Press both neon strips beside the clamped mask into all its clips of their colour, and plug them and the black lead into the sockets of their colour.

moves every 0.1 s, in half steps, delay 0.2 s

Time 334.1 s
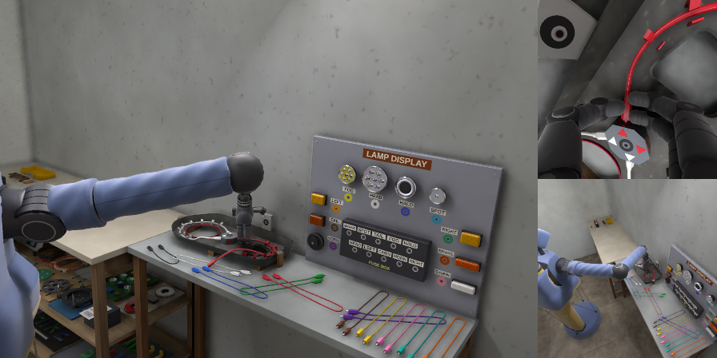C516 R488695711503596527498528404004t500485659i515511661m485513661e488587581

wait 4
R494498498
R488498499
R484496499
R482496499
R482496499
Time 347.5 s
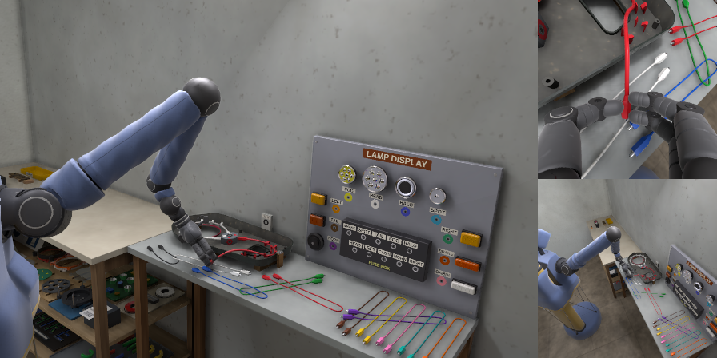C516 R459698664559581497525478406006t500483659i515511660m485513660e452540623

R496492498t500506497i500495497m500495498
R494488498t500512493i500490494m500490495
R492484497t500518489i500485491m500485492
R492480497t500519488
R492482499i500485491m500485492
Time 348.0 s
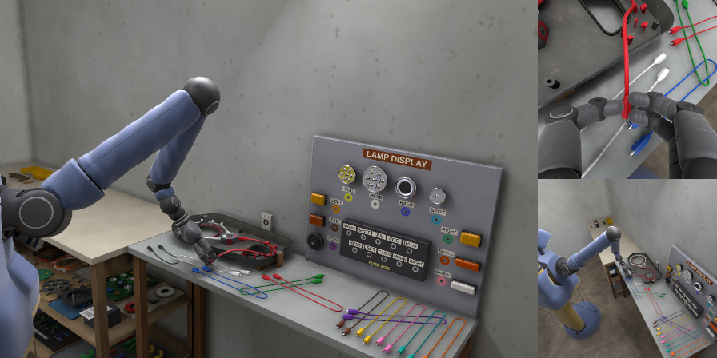C516 R459697664559581497525479406006t500483659i515510660m485513660e452539622

R494486500
Rt500519487
hold
hold
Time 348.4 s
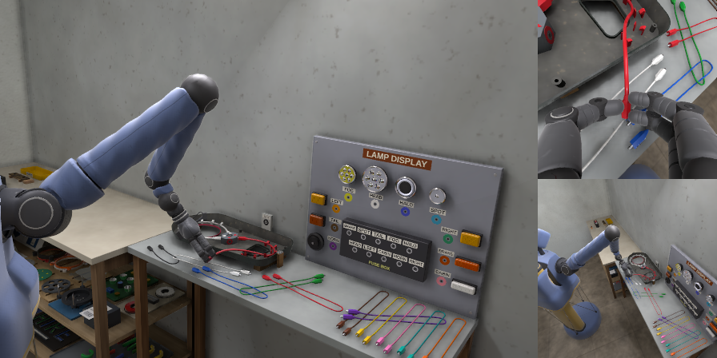C516 R458694664559581497525479406005t500484659i515510661m485513661e451537621

R505488492500502506500
R509478489499502514500
R511472485499502520500e524478418
R511470483498502522500e516474415
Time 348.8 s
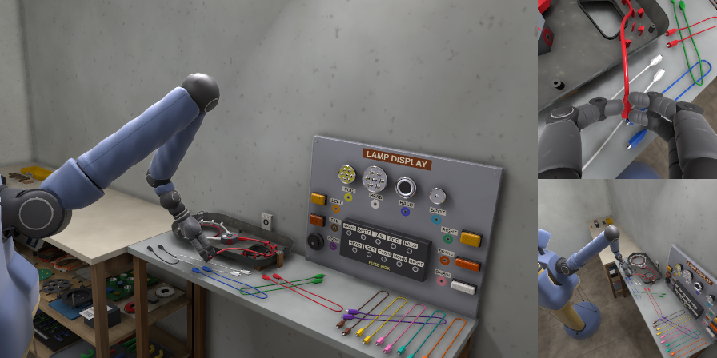C516 R459693663556583496525479405005t500484659i515510661m485513661e452536618

R513468487498502524500e523482409
R515466487498502524500
R517464485498502526500
R517462483498502530500
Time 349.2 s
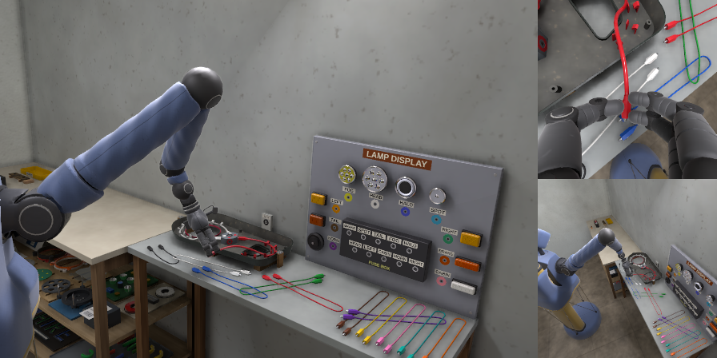C516 R461687660541591495527482405005t500484659i515510661m485513661e456531599

R519460481498504530500
R524456480498504534500
R530446478497502542500
R538438477497496544500
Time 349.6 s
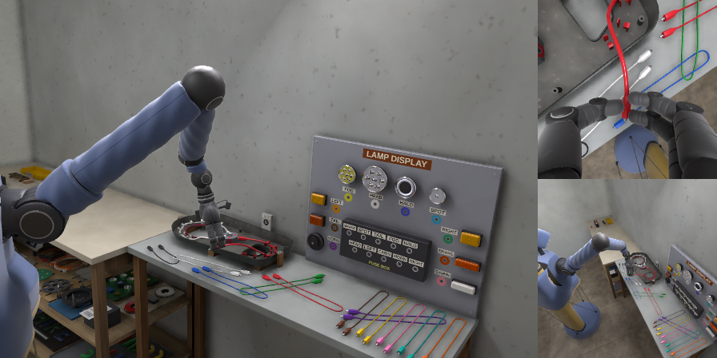C516 R465680657520598493528487405005t500484659i515510661m485513661e460529579

R546436479499486538500
R549440486502476530500
R553444490505468520500
R551446494507466515500
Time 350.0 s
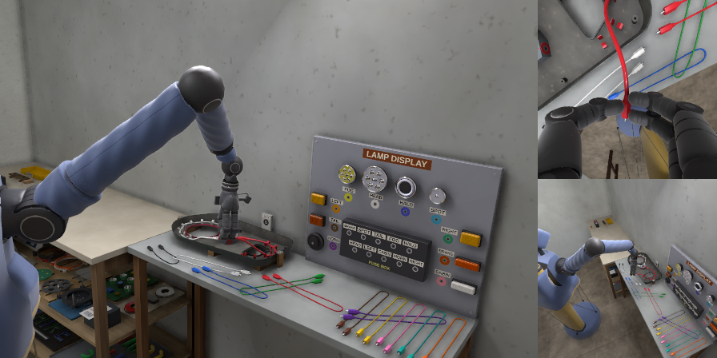C516 R473667652490599492538496407005t500484659i515510661m485513661e461528563

R547450493507468515500
R539460493507474511500
R527472494506482506500
R514482497504490504500
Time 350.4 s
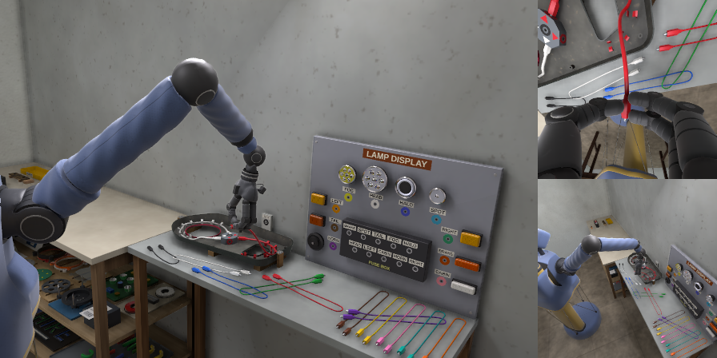C516 R484657651479598493559507419005t500484659i515510661m485513661e457523561

hold
hold
hold
hold
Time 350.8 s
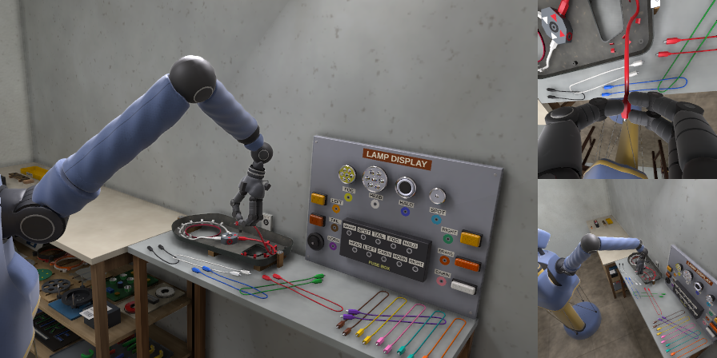C516 R487654651477597494564510424005t500484659i515510661m485513661e455522562

hold
R494502496500502502500
R488510495498504506500
R480520495495506512500
R474530494493510516500
R471536492491512517500
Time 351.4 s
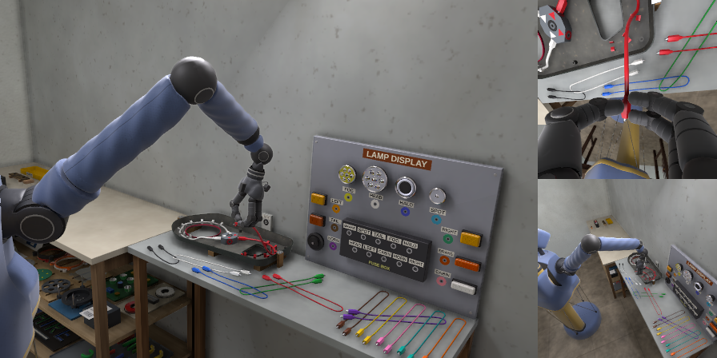C516 R486655650475597494562511422005t500484659i515510661m485513661e456523562

R467540492488514521500
R465540491488514521500
R465542491488512521500
R467538492489512519500
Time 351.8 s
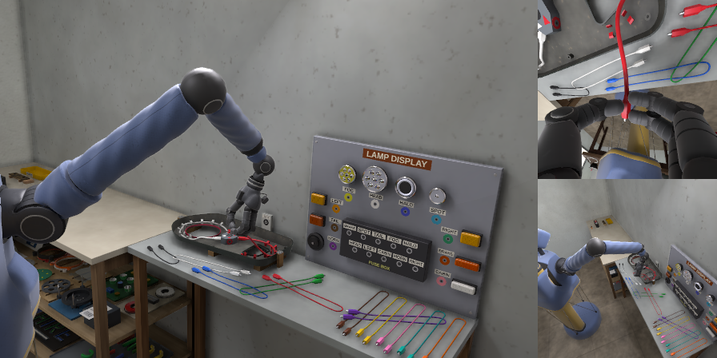C516 R479663649462592490553513416005t500484659i515510661m485513661e463530565

R471532492491510517500
R478522494493508514500
R486514495495504508500
R492504495498502504500
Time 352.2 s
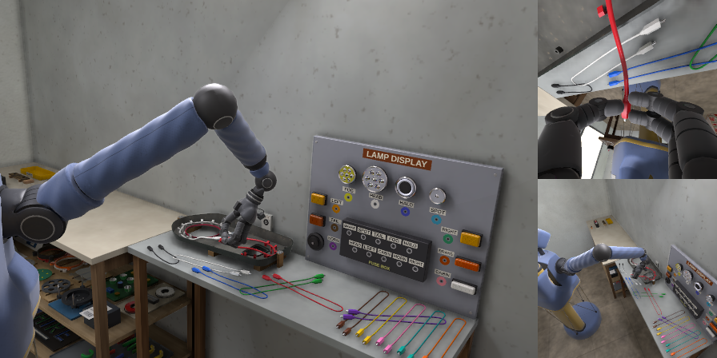C516 R472672648448584487544513411005t500484659i515510661m485513661e469540567

hold
hold
hold
R496504498500502496500
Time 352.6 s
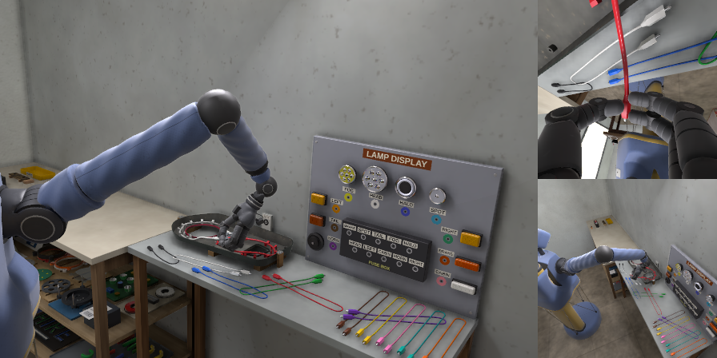C516 R470674648444582486541513410005t500484659i515510661m485513661e471543568

R492512499499504492500
R484522499499506488500
R478530500499510482500
R474532504502516476500
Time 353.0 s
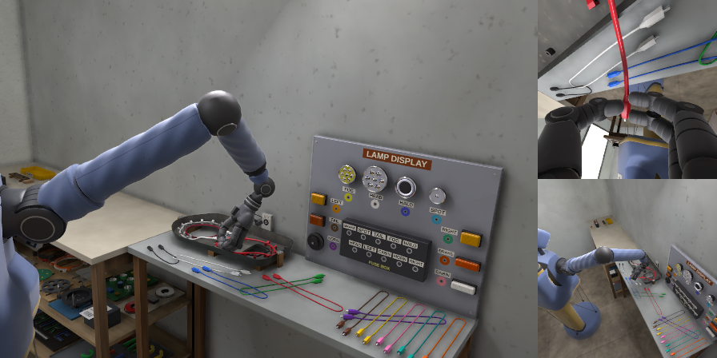C516 R470677648447584487540511409005t500484659i515510661m485513661e472543567

R469528508504522474500
R465520515508532475500
R464514525510538475500
R469508534507546480500
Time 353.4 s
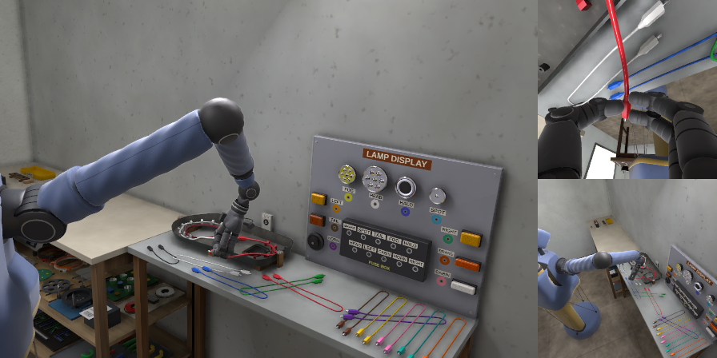C516 R464684650461592494528506404005t500484659i515510661m485513661e474547559

R475504542507552486500t500520486i500485491
R481500545503554492500
R483498545500556496500
R485498545502554498500
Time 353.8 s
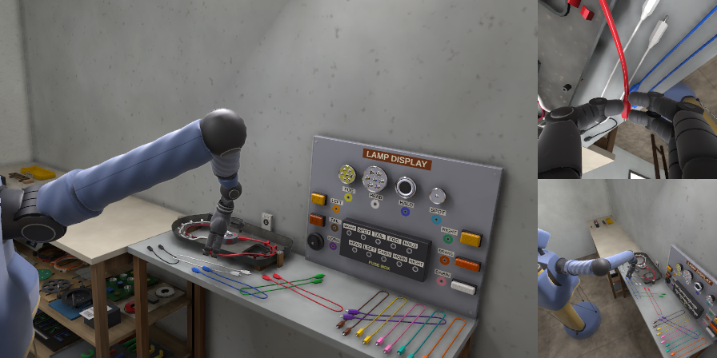C516 R459687659474596510493509401005t500484659i515510661m485513661e477553550

R485498539502548500500
R488496527502534500500
R491498515502522500500
R496498506
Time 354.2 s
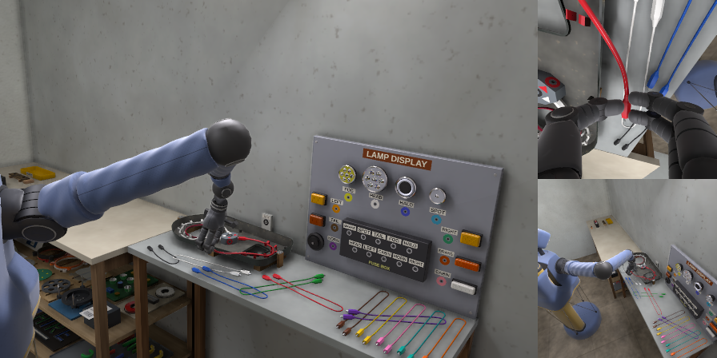C516 R456687668481596519457509410005t500484659i515510661m485513661e480559550

hold
hold
R498496500506506498500
R498496502514514495500
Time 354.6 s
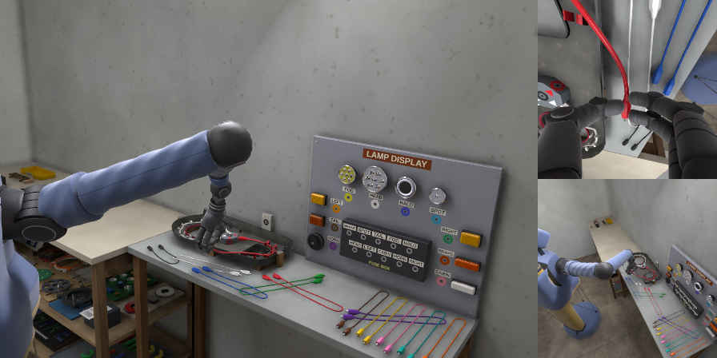C516 R455687670482596521451510413005t500484659i515510661m485513661e480561551

R502494504525524490500
R506494506533534488500
R507494511539538489500e499522434
R507494511539536491500
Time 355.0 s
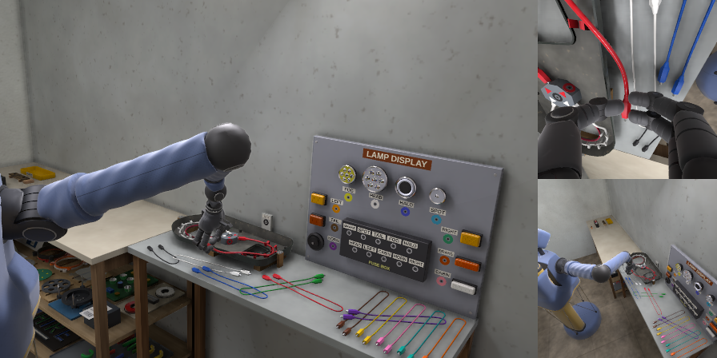C516 R456687672491593535441524423005t500484659i515510661m485513661e480561544

R507496509533526494500
R504496504522516496500
hold
hold
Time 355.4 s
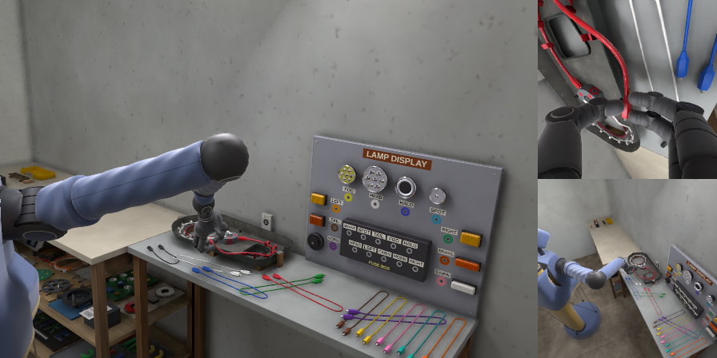C516 R458686675507581558428544446005t500484659i515511661m485513661e479565532

R498498500
R498498500502502500500
hold
R498498498500500500500
R498496500
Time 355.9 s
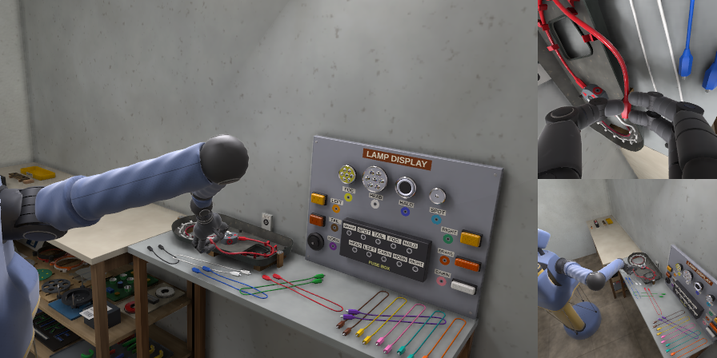C516 R459686675509580560427546450005t500484659i515511661m485513661e479566531

R502496504500498504500
R503494508499496510500
R509490517499492520500
R512488525498490528500
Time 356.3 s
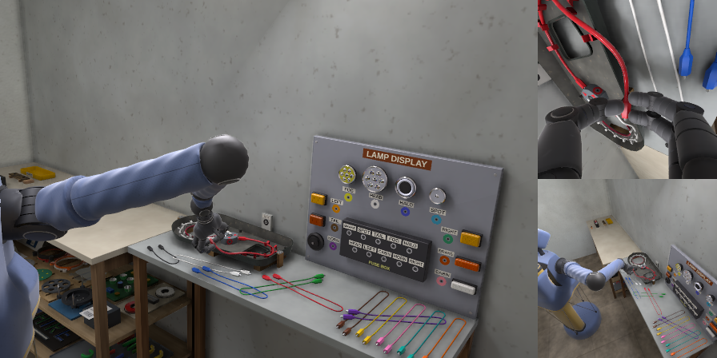C516 R459686675508580560426545449005t500484659i515511661m485513661e479566531

R516486529498488534500
R518486531497486538500
R516486531497486538500
R514488527500488532500
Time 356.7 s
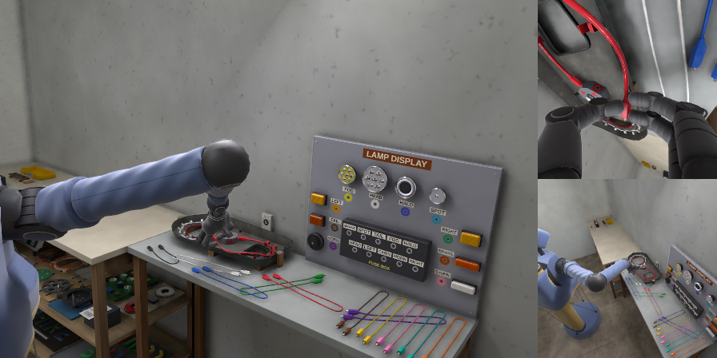C516 R461684680488580558423529443005t500484659i515511661m485513661e481569530

R511490521500490522500
R505492510501494514500
R500494504
R498496500500500502500
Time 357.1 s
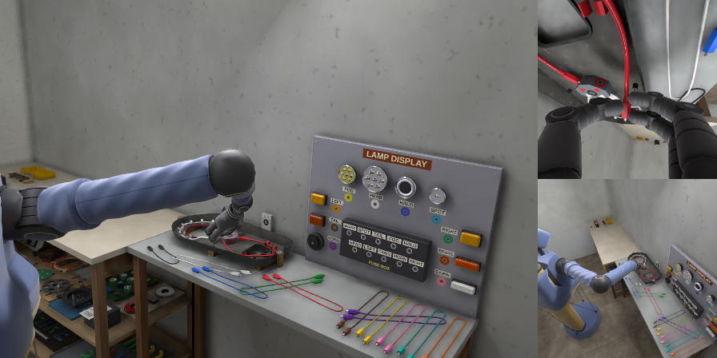C516 R464682686465576555423511437005t500484659i515511661m485513661e484575535

hold
hold
hold
hold
R498498500
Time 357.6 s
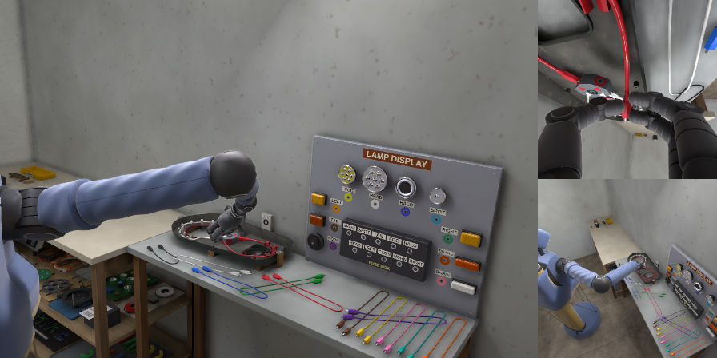C516 R464682687461574555424507435005t500484659i515511661m485513661e484576535

hold
R496498500
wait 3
R500496502496494500500
R502494504490486499500e509506541
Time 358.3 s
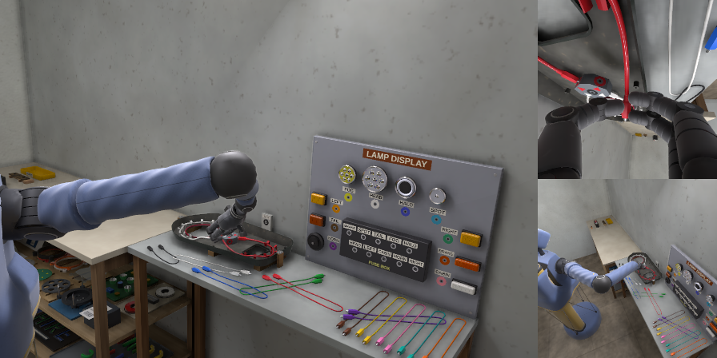C516 R464682687461574555424507435005t500484659i515511661m485513661e484576536

R502494506484478499500e514516559
R499494508480474499500
R501494510478472498500
R499492508478472500500
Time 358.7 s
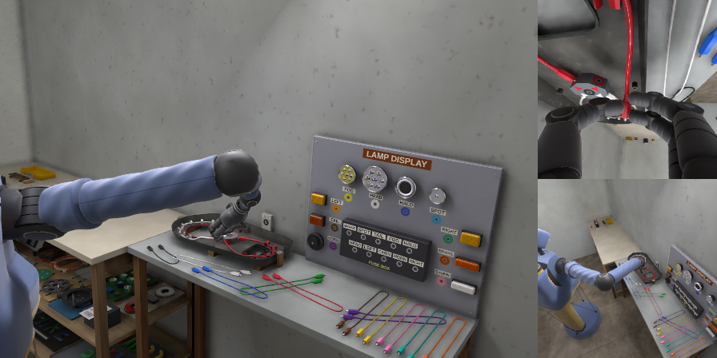C516 R465682687455578543433502426005t500484659i515511661m485513661e486577542

R497492508482474503500
R499494508484476503500e505522591
R500494506484476503500e507538591
R498494504486480505500
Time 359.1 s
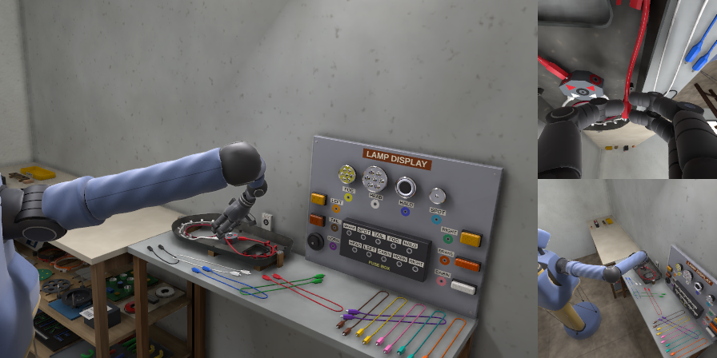C516 R465681689448583522448490415005t500484659i515511661m485513661e486575560

R496494504488484505500
R496496500494490504500
hold
hold
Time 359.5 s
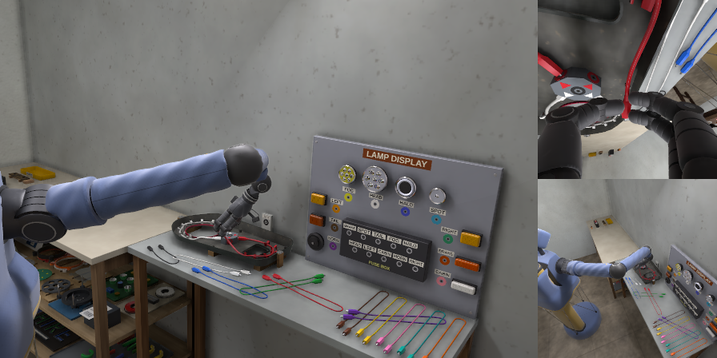C516 R465680690443582506461480410005t500484659i515511661m485513661e487580575

hold
hold
hold
R500494498498502494500
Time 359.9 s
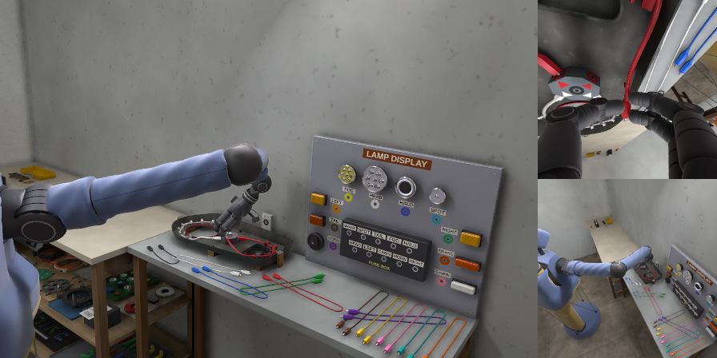C516 R465680690443582506461479410005t500484659i515511661m485513661e487580577

R502488496499504486500
R502482494498508474500
R505478492499512466500
R505478490499514462500
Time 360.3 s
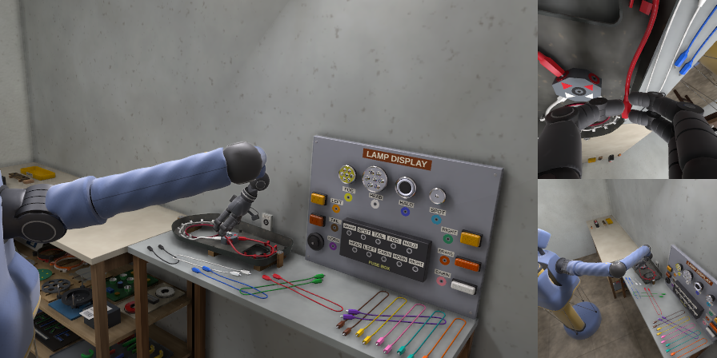C516 R466679690449586506458481411005t500484659i515511661m485513661e487579576

R507480490499514462500
R505484492498510472500
R502488494499506482500
Rt500520485i500485492
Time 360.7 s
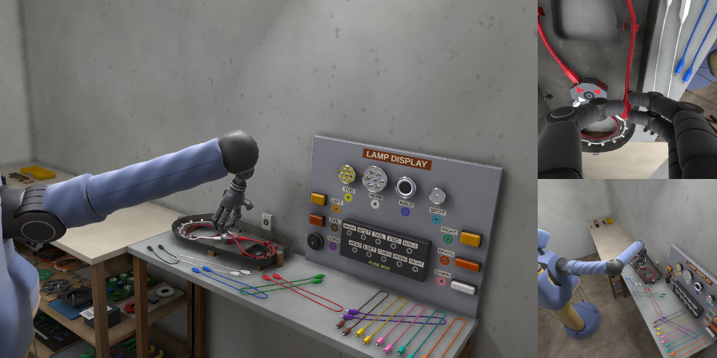C516 R468676688475596509446493416005t500484659i515511661m485513661e484570572

hold
hold
hold
hold
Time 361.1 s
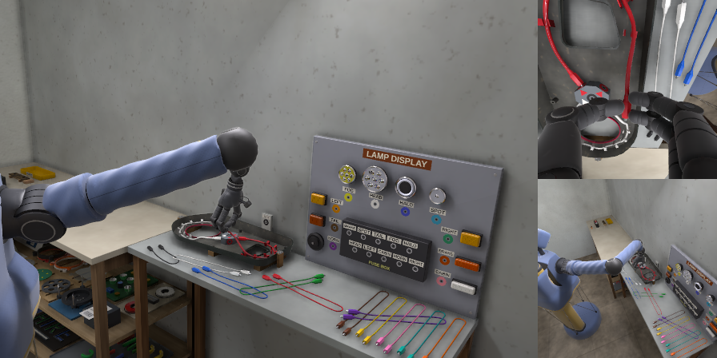C516 R468675688480598509444496417005t500484659i515511661m485513661e484568572

R498496496
hold
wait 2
R498498500504500502500
R496502502508498507500
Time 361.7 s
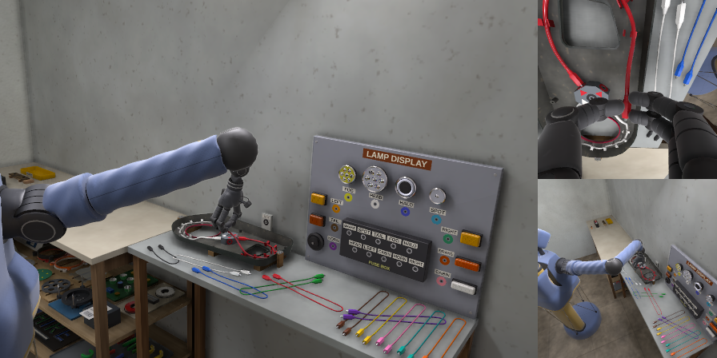C516 R468675688480598509444496417005t500484659i515511661m485513661e483568572

R492510501511496515500
R490516503517496519500
R490520505518498523500
R487522507518498523500
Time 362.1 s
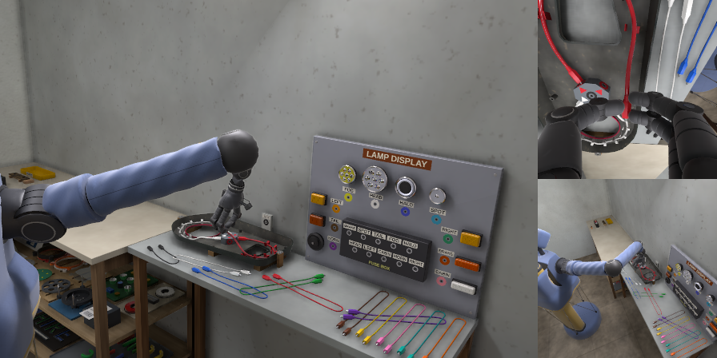C516 R467677688474596513445497416005t500484659i515511661m485513661e484570568

R487524509514496521500
R489524511509498519500
R489522511507500517500
R491518509505500514500
